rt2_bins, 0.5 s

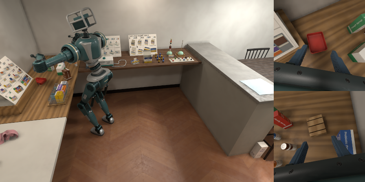R 633 -298 957, 43 45 -78, 71 -70 -1, 66. L 411 349 993, 63 -9 -77, -14 -99 0, 66. Base. Camera -1147 1224 1776, 36 -73 -58, -89 -45 1

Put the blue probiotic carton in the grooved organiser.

0 154 75 122 127 128 94 103 128 128 128 128 128 128 102 128 128 128
